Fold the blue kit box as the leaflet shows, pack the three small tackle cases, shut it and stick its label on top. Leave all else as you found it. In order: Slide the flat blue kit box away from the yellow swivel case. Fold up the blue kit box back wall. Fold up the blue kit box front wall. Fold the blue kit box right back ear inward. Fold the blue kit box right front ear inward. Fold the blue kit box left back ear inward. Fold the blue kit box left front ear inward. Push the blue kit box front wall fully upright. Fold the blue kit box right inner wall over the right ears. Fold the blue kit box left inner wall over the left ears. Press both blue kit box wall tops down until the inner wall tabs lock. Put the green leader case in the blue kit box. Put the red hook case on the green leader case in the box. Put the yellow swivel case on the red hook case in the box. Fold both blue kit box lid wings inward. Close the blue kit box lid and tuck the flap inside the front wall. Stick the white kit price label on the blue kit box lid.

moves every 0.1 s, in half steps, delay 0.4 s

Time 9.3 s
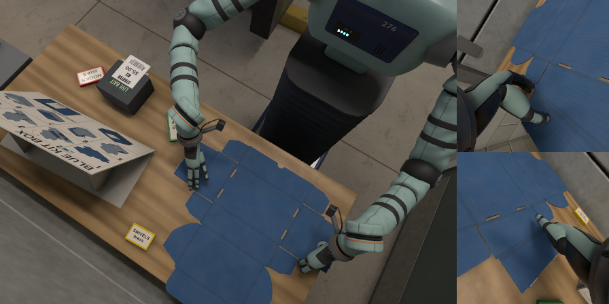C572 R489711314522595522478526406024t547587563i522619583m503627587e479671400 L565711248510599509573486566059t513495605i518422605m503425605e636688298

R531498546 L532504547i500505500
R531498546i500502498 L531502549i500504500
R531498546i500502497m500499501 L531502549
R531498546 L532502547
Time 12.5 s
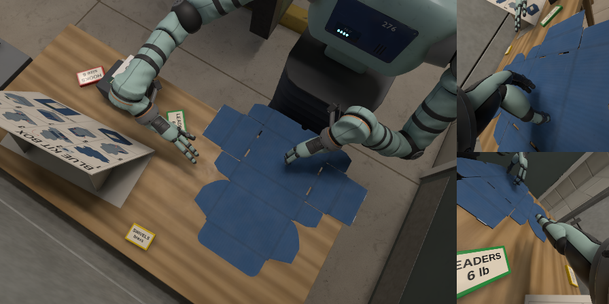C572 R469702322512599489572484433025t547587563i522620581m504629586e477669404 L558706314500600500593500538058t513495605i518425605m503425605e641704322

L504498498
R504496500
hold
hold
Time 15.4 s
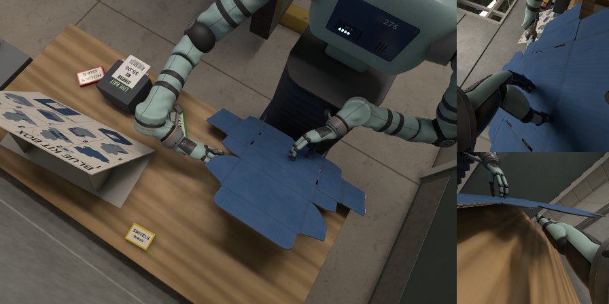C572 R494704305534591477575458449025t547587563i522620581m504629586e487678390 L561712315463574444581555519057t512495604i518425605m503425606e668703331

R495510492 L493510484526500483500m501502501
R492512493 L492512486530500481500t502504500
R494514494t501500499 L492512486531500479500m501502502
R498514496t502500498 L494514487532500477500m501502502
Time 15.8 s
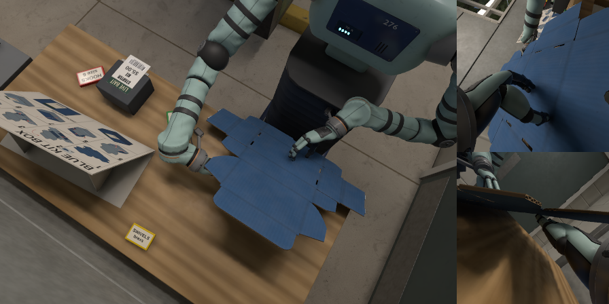C572 R512705293548584475575446462025t547587563i522620581m504629586e496679378 L561712315466578448583551522057t512495604i518425605m503424605e666703329

R500512500 L494514487532498477500
R502512504t504500497 L496516488533498476500i499499501
R506512506 L496516491532500477500m501501503e456502488
R507512509 L498516492529500478500
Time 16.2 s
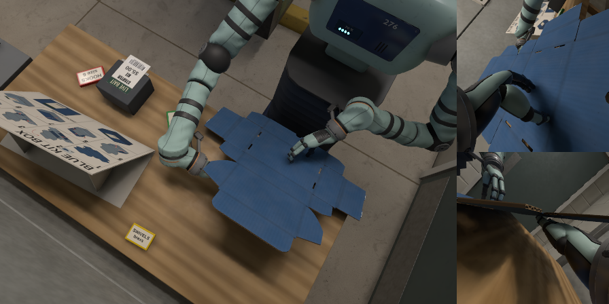C572 R511708292548584475575446461025t544587564i522620581m504629586e497679376 L560712314476591466589534530059t513497605i518426605m503425604e660704327

R509510512t505501497 L498516492527500479500t501500500i499498500
R512504519 L499516495521500480500t499497500i500500499m500501501
R517496526t505500496 L501516498513498487500t499492500i500503499m500502500
R522490534 Lt499489500i500506500m500503500
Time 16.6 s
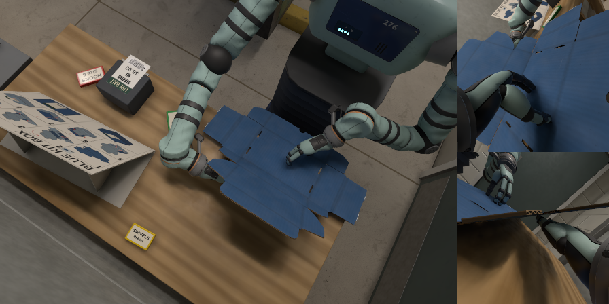C572 R512712293548584475575446461025t544587564i522620581m504629586e498681377 L560712313489599487592515535059t514498605i518427606m503426605e651705325

R524492538498500499500t506499498 Lt499490500i500505500m500502500
R523496535t505499499 L504516500502500497500t499493500i500503501m500501501
R519500530 L504516500t499497500i500502500
R516504524t507498499 Lt499498500i500501500m500500501
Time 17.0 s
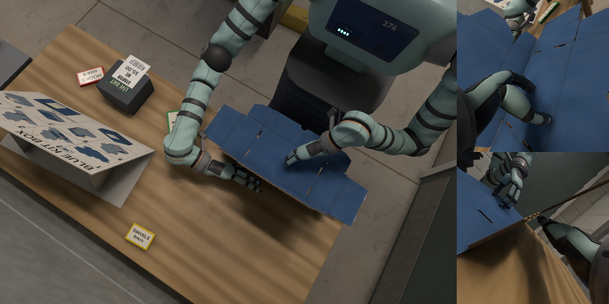C572 R514713296548584475575446461024t544589562i522620581m504629586e498684382 L559712313498600499593502537059t514498604i517426605m504426604e646705325

R512506519t508497499 Lt499499500
R509504512t508497500 Lt499500500i500501500
R505502508t508497500
Rt506497501 Lm500500501
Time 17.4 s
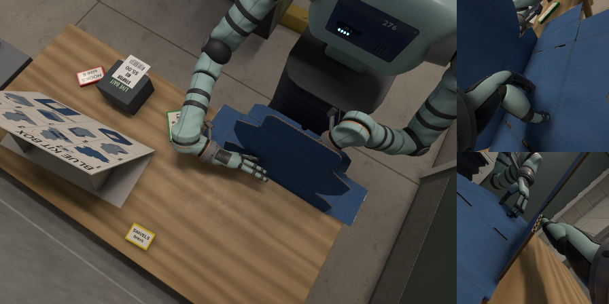C572 R519713304548584475574446461023t544589561i522620581m504629586e498689391 L559712313498600499593502537055t513494604i517426605m503426604e646705325

Rt506497501 Lt500501500i500500501
hold
R499498497
R487492478
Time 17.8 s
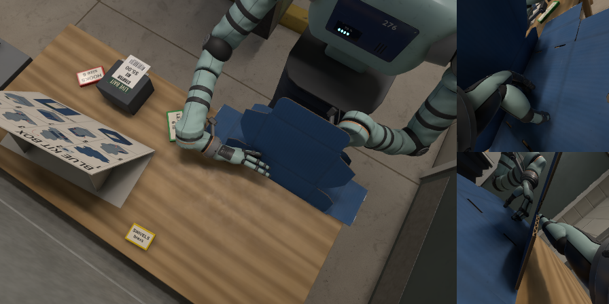C572 R521714307549584475574445461024t547588561i522620581m504629586e499690394 L559712313499600499593501537055t513494604i517426605m503426604e645705325

R473488459
R465496449t503498501
R456506448499502502500t502499501
R436504467501514505500t501499501
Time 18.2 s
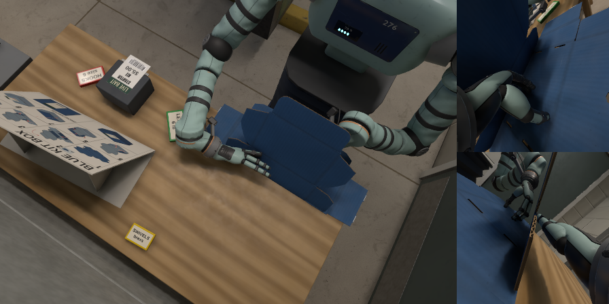C572 R520714306549584475574445461025t548587562i522620581m504629586e498689391 L559712313499600500593501537055t513494604i517426606m503426605e645705325

R415498491504524512500t499500500 L504512500
R403492521511522521500t498501500 L503492502
R402484547517516526500t497501500 L501474498499504497500
R407474566520514528500t497501500 L498472487500522500500t499502500i500500499
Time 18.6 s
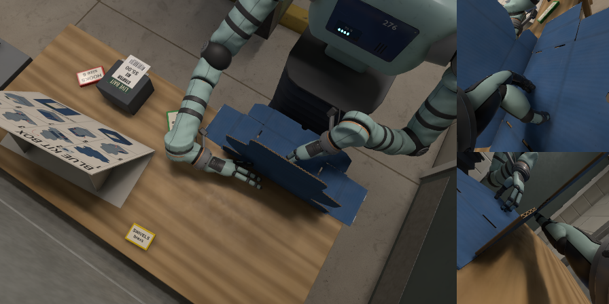C572 R513714296549584475574445461027t551586563i522620581m504629586e498684381 L559712313499600500593501537055t513494604i517426606m503426605e645705325

R411468579520514528500 L495484476500542500500
R415464584521514527500 L493492468500552500500m500499500
R425464586522514522500 L493494465500552500500i500499500
R483476590512512512500 L494494466500552500500e496470451
